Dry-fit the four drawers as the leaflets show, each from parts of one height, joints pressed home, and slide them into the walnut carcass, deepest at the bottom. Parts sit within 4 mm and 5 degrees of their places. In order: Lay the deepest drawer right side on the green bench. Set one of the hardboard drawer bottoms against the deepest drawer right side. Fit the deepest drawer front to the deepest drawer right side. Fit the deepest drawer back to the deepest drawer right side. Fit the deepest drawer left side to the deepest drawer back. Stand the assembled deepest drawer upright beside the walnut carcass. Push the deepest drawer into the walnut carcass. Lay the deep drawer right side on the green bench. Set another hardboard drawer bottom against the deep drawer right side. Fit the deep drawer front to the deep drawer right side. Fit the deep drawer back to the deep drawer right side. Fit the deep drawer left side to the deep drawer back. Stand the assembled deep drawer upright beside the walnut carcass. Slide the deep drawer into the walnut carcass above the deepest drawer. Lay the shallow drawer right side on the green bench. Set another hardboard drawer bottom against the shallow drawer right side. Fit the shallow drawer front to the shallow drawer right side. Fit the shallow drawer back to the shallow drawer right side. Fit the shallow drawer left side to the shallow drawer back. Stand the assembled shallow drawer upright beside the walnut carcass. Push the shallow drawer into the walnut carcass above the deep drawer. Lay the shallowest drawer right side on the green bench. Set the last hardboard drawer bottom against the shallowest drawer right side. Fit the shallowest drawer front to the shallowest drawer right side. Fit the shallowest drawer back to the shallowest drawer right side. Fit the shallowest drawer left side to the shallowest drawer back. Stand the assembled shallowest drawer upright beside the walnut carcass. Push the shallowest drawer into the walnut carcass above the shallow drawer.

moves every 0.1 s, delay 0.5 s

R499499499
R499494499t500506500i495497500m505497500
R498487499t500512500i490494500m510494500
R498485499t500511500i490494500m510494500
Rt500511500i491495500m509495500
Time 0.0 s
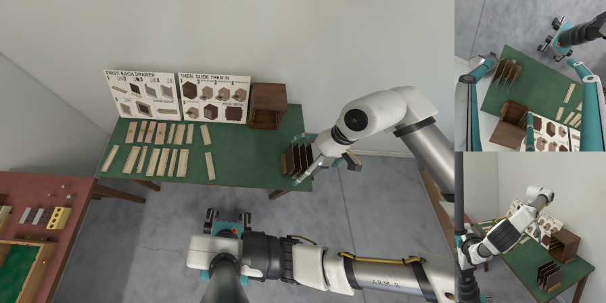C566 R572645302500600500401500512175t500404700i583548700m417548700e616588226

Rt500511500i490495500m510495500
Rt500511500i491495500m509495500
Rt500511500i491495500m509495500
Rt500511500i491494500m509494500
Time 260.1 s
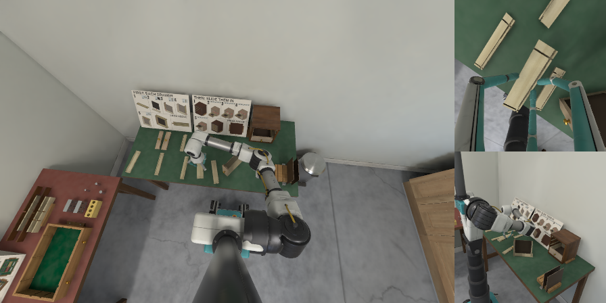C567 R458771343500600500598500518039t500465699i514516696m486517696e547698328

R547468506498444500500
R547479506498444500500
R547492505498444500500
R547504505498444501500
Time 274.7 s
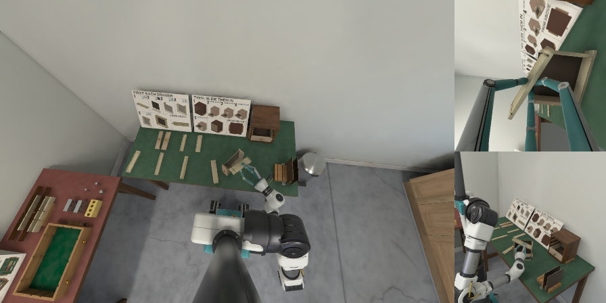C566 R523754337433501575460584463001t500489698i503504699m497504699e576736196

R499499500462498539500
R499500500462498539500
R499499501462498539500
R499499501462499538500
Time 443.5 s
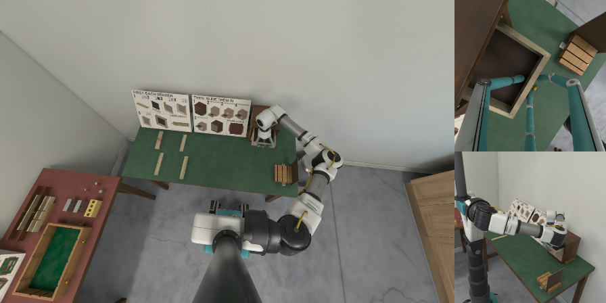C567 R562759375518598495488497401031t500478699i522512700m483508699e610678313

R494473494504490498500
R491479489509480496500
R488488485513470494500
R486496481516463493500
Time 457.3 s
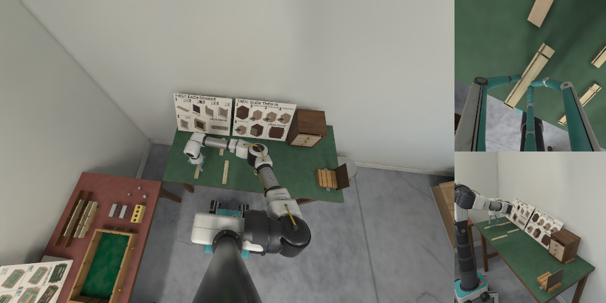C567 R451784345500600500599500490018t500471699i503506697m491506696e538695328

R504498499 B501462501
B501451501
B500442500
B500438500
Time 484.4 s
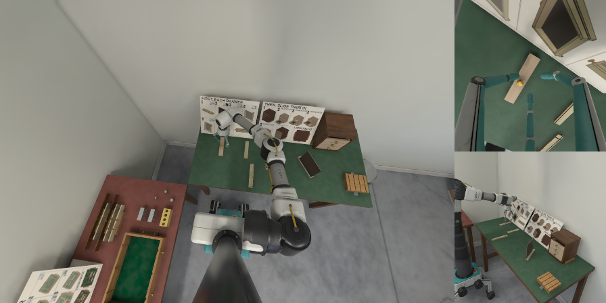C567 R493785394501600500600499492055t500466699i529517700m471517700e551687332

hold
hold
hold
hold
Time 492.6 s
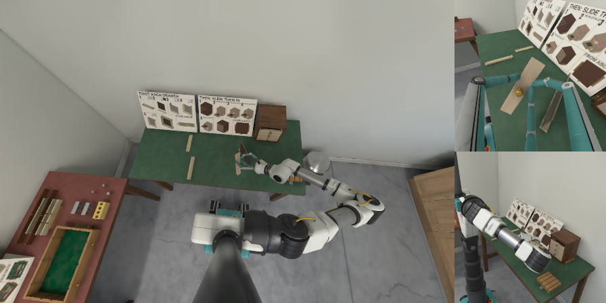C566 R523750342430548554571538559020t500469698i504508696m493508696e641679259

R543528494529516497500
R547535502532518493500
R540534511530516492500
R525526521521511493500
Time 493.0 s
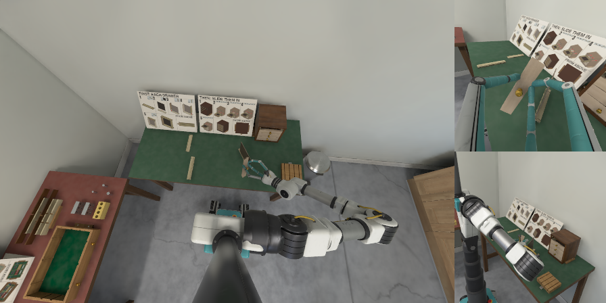C566 R532750337435534568576531558020t500469698i504508696m493508696e642678247

R510516525511506496500
R502507520
hold
R498500502500501500500
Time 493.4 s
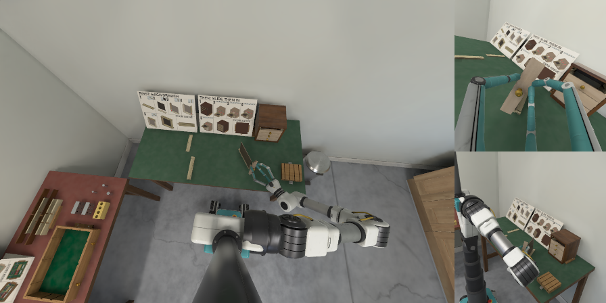C566 R548759339450510586586507550020t500469698i504508696m493507696e639689246

hold
hold
Rt500542484i492469490m511471489
hold
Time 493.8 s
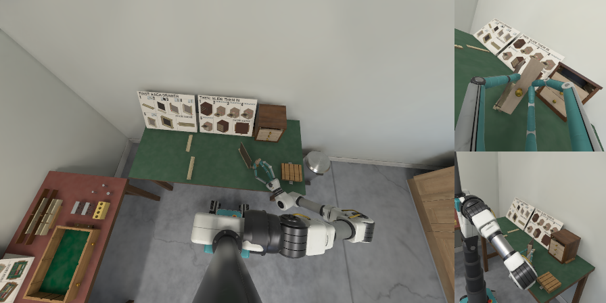C566 R551763346454503589589500546020t500469698i504508696m493507696e636696248

R497498498
R492498496502502499500
R486498493503503499500
R482498492503504499500
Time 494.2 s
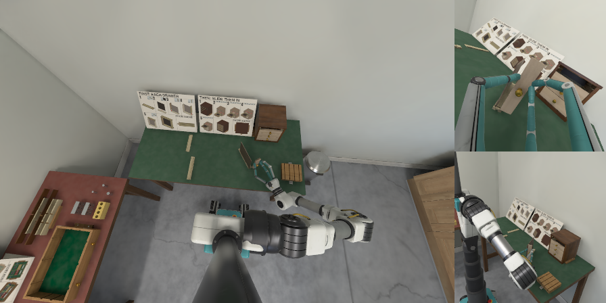C566 R551763346455503589589500545020t500469698i504508696m493507696e636696248

R481498493503503499500
R485499496
R489500500502501500500
R494502502501501500500
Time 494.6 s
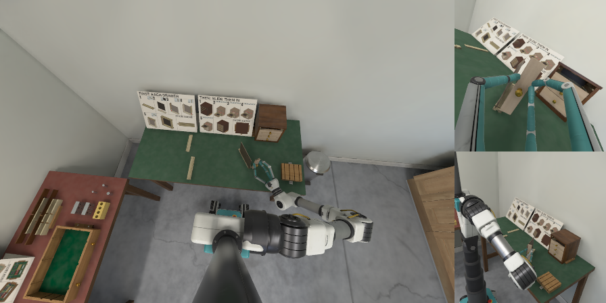C566 R550763345456502590590499544020t500469698i504508696m493507696e635698248

R496504503
R497505502
R497506502
R498507501
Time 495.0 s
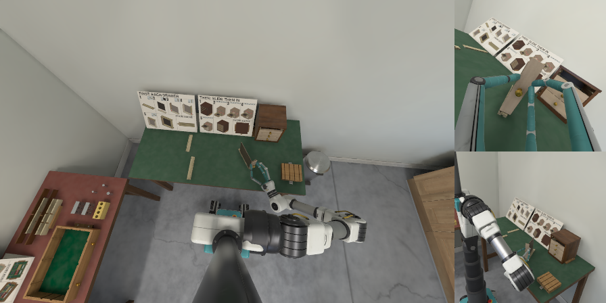C566 R545763344459500591591497541020t500469698i504507696m493507696e633703248

R499506501499500500500
R499504500
hold
hold
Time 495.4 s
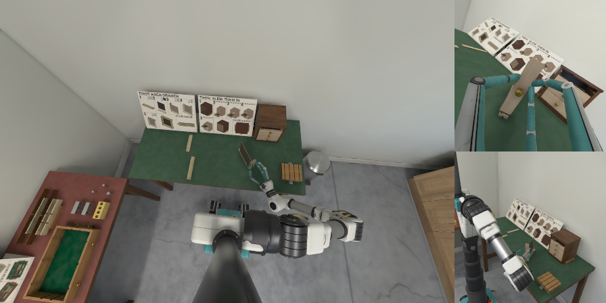C566 R544765345459500591591497541020t500469698i504507696m493507696e632705248

hold
hold
hold
R498502500501501500500
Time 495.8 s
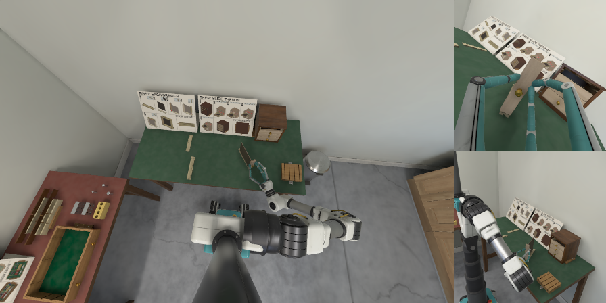C566 R544767345459500591591497541020t500469698i504507696m493507696e631706249

R498504500502501500500
R497505500
R498504501
R498504501
R498504501
R498503501500500499500
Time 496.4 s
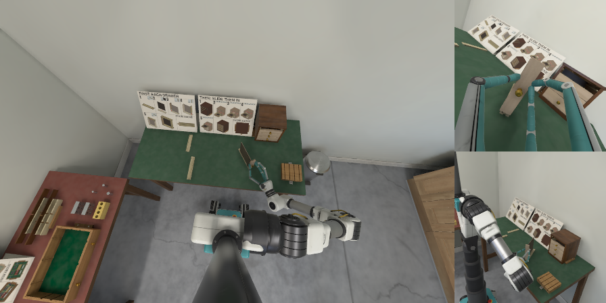C566 R544768345460500592592497540020t500469698i504507696m493507696e630707249

R498504501
R498504501499500499500
R498505500
R498506500
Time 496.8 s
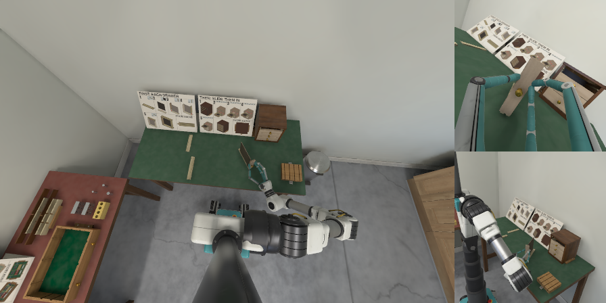C566 R544769346460499592592497540020t500469698i504507696m493507696e629708250

R499508500499500499500
R499509500
R499511500
R499513499
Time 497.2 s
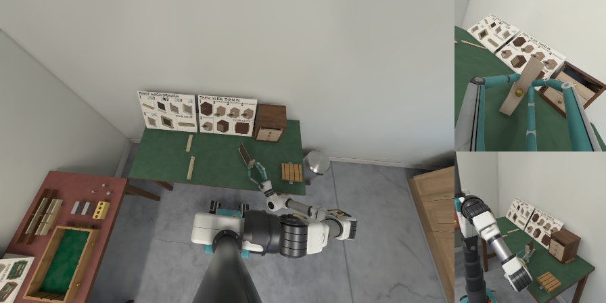C566 R543770347460499592592497540020t500469698i504507697m493507696e629709250

R499514499t500540487i468478479m528480482
R499515499
R499514499
R500514498m522478484
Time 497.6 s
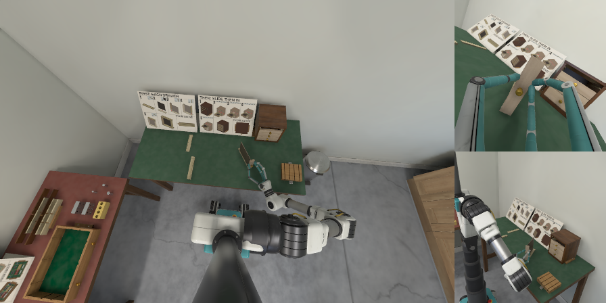C566 R543771347460499592592497540020t500468698i506507697m495507696e628710251

R500515498e498502504
hold
hold
Ri466475478m521478485
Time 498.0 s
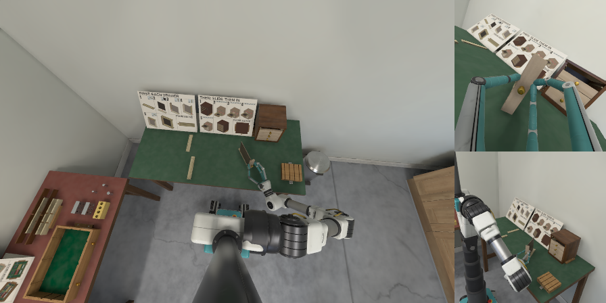C566 R543773348460499592592497540021t500470698i507509697m501509694e628711252

hold
R501509499
hold
R499500501500500500500
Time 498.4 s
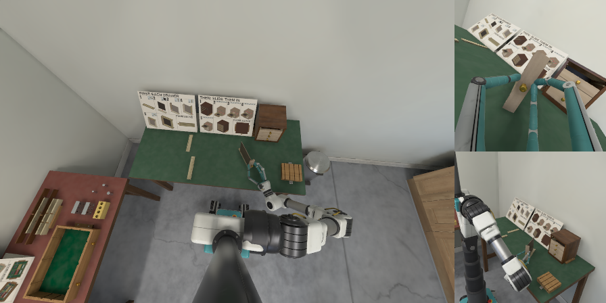C566 R543775348460499592592497540021t500471698i508509697m502509693e627712253

hold
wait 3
R499499500500500500500
Rm521478485
Ri468475479m520478485
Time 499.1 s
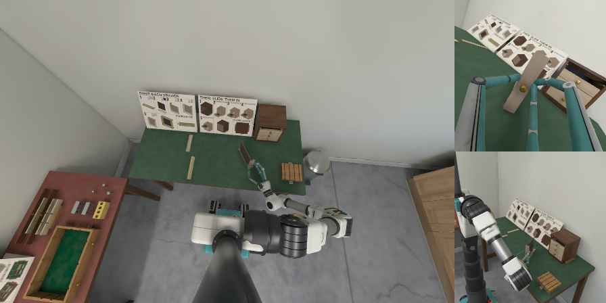C566 R543774347460498592592498540021t500471698i507509697m501509693e627712252

hold
R499499499i469475479m519478485
R499499499500500500500
Ri470475479m518478485
Ri471475479
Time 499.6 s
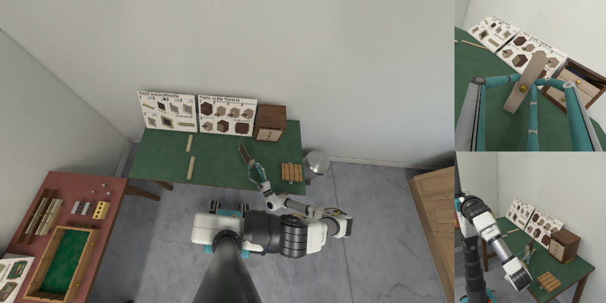C566 R543774347460498592592499540021t500471698i507510697m501510693e627712252

R499499499500500499500i470475479
R498499499499501497500m519478486e502499491
R498499499498501496500i469475480m520478486e501501485
Re499503481
Re498504481
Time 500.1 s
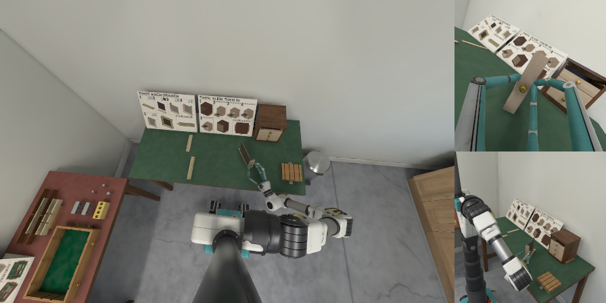C566 R543774347460498591592499540021t500471698i506510696m500510693e627712252

Rt500531491i474480485m518483489e497505481
R500505499t500512498i490492496m506493497
R501511498t500499500i501500500m499500500e494508490
R501511498t500499500i501500500m498500500e495506494
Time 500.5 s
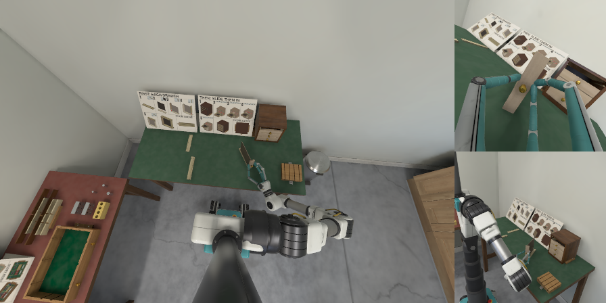C566 R543774347460500592592497540021t500471698i506510696m500510693e627712248

Rt500499499i500500499m498500500e497504496
Rt500499499i500500499m498501500
R499500499t500496500i505502500m494503501
Rt500492501i514505502m482506504
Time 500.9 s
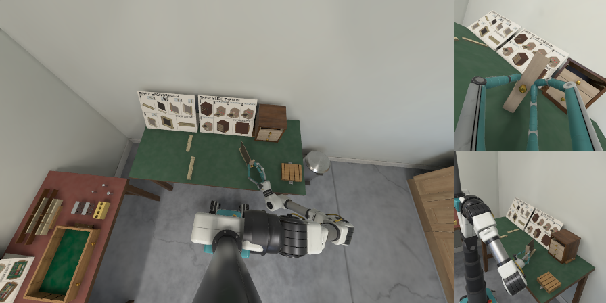C566 R543774347460501592592497540022t500470698i508510697m500510693e626714244

Rt500493502i516505503m480505505
Rt500498501i512503502m484503504
Rt500502501i507501501m491501502
Rt500504500
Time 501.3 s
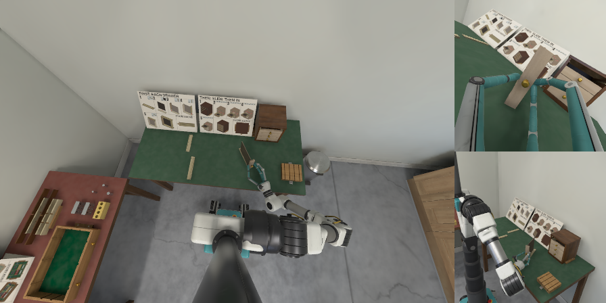C566 R543777346460501592592496540027t500467697i509511696m497511693e625715242

R499498499t500504500
R501488493501500501500t500504500m498500500
R503477484502499502500
R502467473498496503500
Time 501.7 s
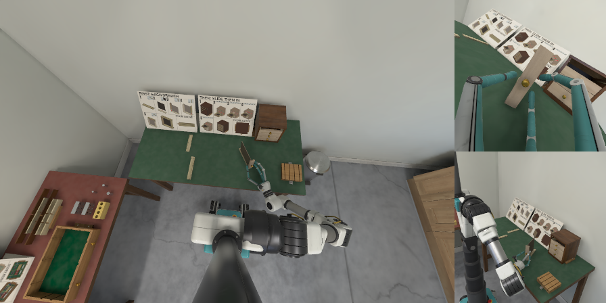C566 R543777346460501592592496540054t500460699i526516699m475517699e625715242

R498463465492492505500
R487457465484487506500
R477452471480483506500
R468448478477481504500
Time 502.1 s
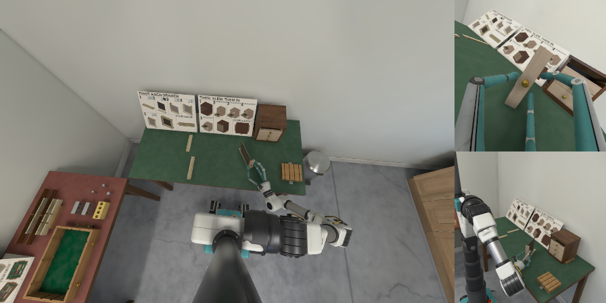C566 R544776345460501592592497540054t500466699i528516699m472517699e626713241

R462448483477480501500
R457451492477479497500
R452457500477479494500
R455471511480482491500
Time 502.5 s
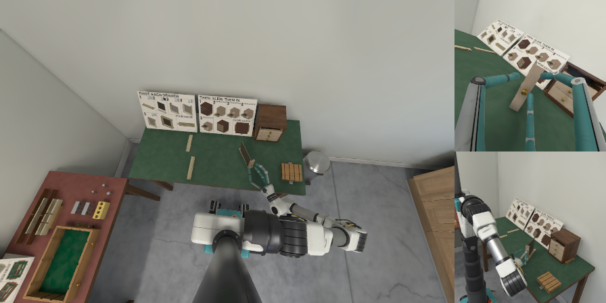C566 R541764335451508587587507548054t500466699i528516699m471517699e636696239

R461485518484486490500
R465495524487490489500
R466501531487493488500
R467510541486495486500
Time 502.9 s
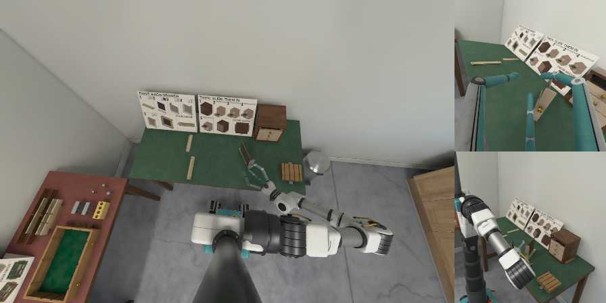C566 R528748329433529569574523563054t500466699i528516699m471517699e642681242

R470519548485498485500
R472524552485501484500
R475527552484504483500
R476529552485506483500
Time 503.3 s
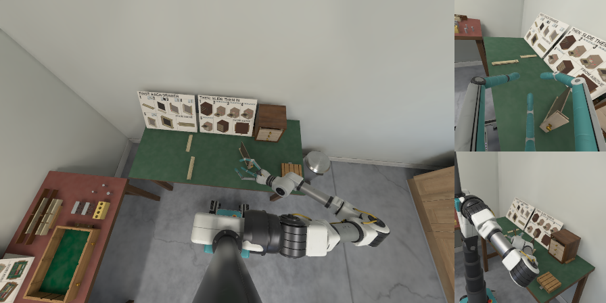C566 R515745335428548550567528569054t500466699i528516699m471517699e637693252

R478530552485508482500
R479531552485510482500e444504568
R480532551485513482500e442495567
R480533552485515482500
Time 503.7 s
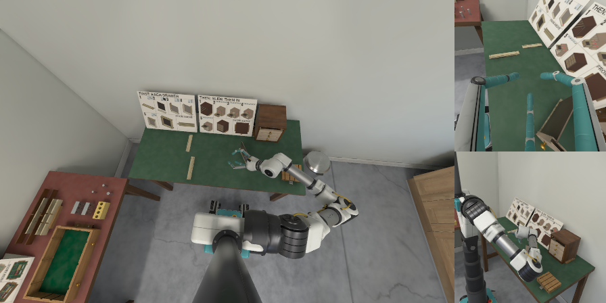C566 R506753350436567539570528566054t500466699i528516699m471517699e622709275

R481534553484519482500
R481534553483522481500
R482531549483526482500
R484528544483528484500
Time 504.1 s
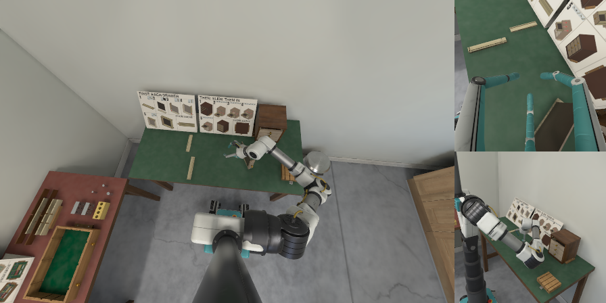C566 R500765367454584529580524555054t500466699i528516699m471517699e603712298

R486523537485528486500
R490518528487526489500
R493513519490521492500
R497507510494514495500
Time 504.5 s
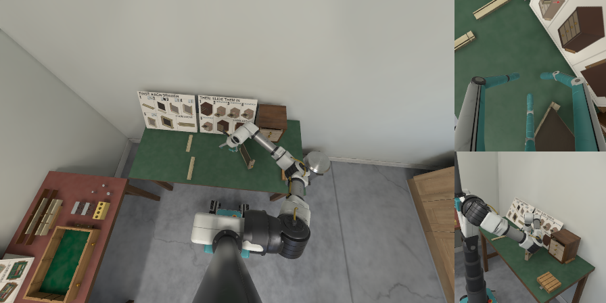C567 R496778384479596518594515531054t500466699i528516699m471517699e577708317

hold
hold
hold
R499500499
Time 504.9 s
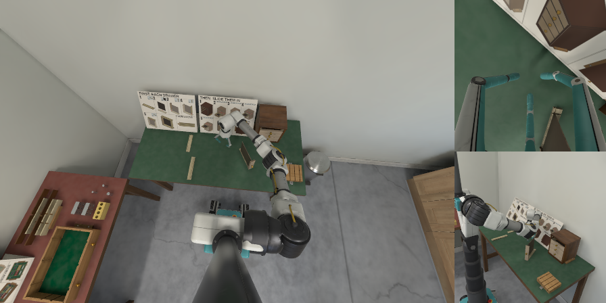C567 R494786395497600503600503499054t500466699i528516699m471517699e552701326

hold
hold
hold
B500504500
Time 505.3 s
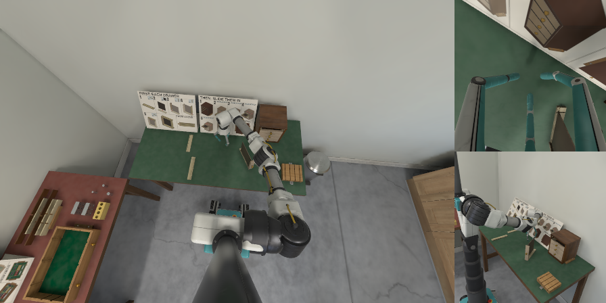C567 R494787397501600499599499490054t500466699i528516699m471517699e548699327

B500514500
B500527501
B500540501
B500550502
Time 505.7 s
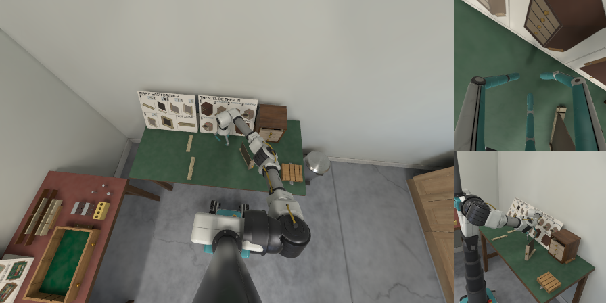C567 R494788397501600500599499490054t500466699i528516699m471517699e548699327

B500558502
B500562502
B500563502
B500562502
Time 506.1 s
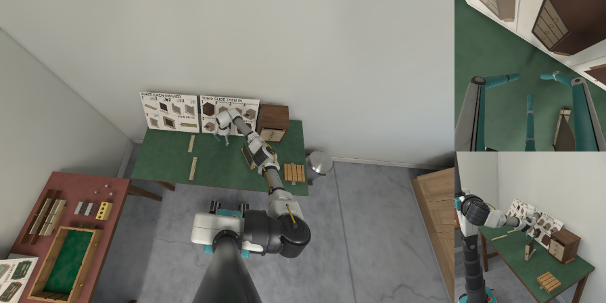C566 R489787398500600500599500490054t500466699i528516699m471517699e540699328

B500559502
B500554502
B500546502
B500536501
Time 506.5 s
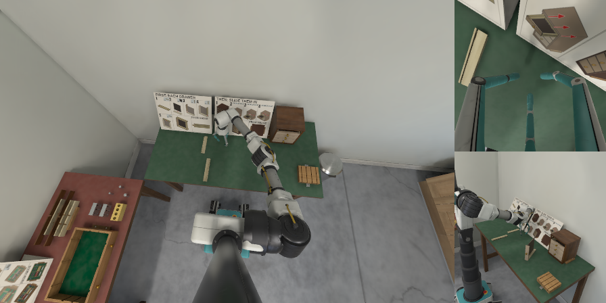C567 R492787397501600500600499490054t500466699i528516699m471517699e545698327

B500524501
B500511501
hold
hold
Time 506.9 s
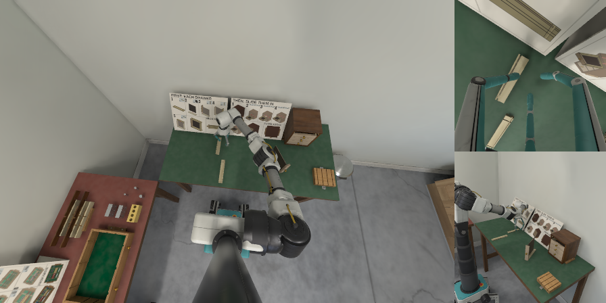C567 R495788397501600500599499490054t500466699i528516699m471517699e550699327

R509506498500501501500t500501500i499499500 B500501500
R511513497t500506499i493496498m507496499
R509518498500501501500t500502500i499500500m501499500
R506518498t500505499i494497499m505497499
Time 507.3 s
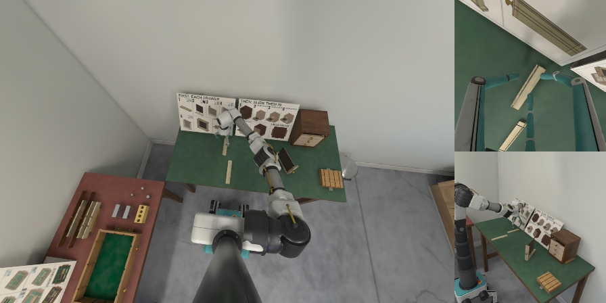C567 R497788397501600500599499490054t500466699i528516699m471517699e553699327

R503513498501501500500t500498501i503502501m498501501
hold
hold
R499499499500500500500t500499500
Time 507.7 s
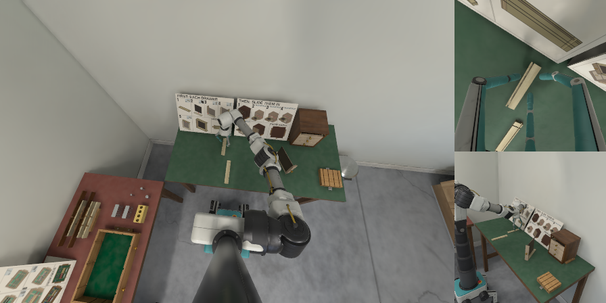C567 R496791397500600500599500489045t500470699i524514698m475515699e549701326

hold
Rm498501500
hold
Rt500505500i496498500m504498500
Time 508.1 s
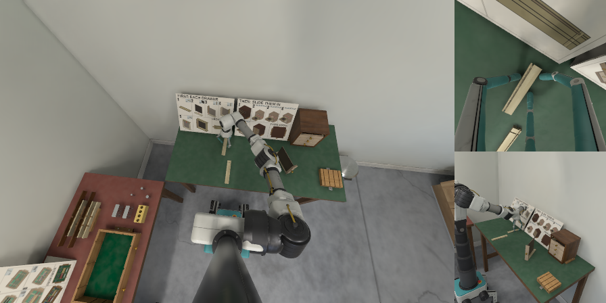C567 R498795397500600500599500488049t500469700i527516699m474515699e550702326

Rm504498500
Rt500505500i496497500m504498500
Rt500505500i496497500m504498500
Rt500505500
Rt500501500i496497500m504498500
